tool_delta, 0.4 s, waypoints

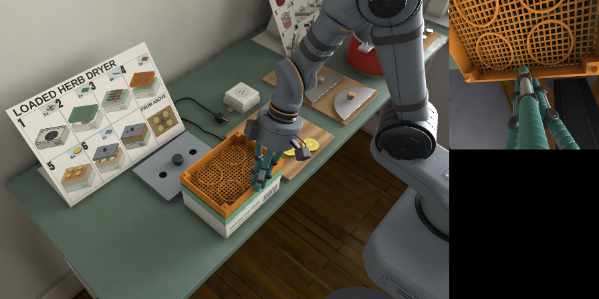R 79 757 566, -21 96 -21, 20 25 95, 9. Base. Camera 888, 0 74 67, 100 0 0

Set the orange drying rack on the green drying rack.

R499501505500500500491 B500500500
